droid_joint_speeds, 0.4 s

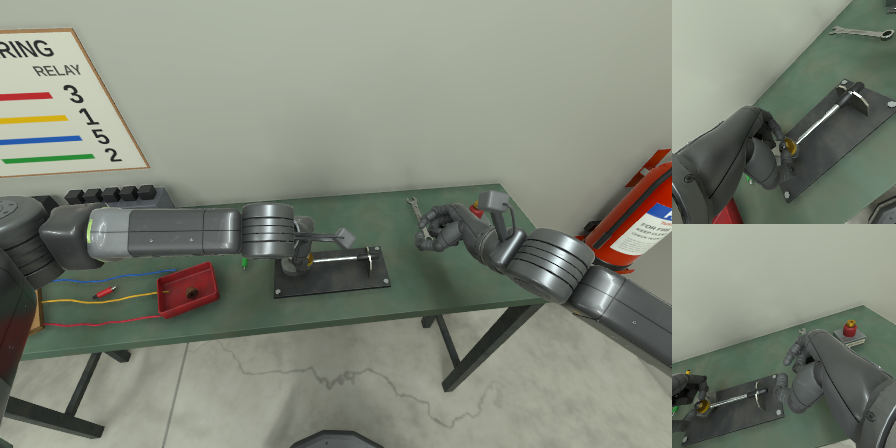R joints 35 57 -41 132 -147 56 -77, 455 -136 1001, 26 72 -64, 94 -34 0, 5, tips 17 33 106, 18 62 108, 7 44 74, -10 41 66, -21 39 59. L joints 81 36 -93 119 41 -81 85, 447 77 925, 0 -1 -100, -100 6 0, 8, tips 18 -30 106, 18 -63 108, 6 -43 74, -10 -41 66, -21 -40 59. Torso joints 313. Head 2 45. Camera 86 2 1405, 69 2 -72, 3 -100 0

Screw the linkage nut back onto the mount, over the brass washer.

[0.00, 0.00, 0.00, 0.00, 0.00, 0.00, 0.00, 0.95, 0.000, 0.000, 0.000, 0.000, 0.000, 0.000, 0.000, 0.000, 0.000, 0.000, 0.000, 0.000, 0.000, 0.000, 0.000, 0.01, -0.17, -0.02, -0.07, 0.04, -0.38, 0.52, 0.92, 0.000, 0.000, 0.000, 0.000, 0.000, 0.000, 0.000, 0.000, 0.000, 0.000, 0.000, 0.000, 0.001, 0.002, 0.004, 0.001, 0.00, 0.00]
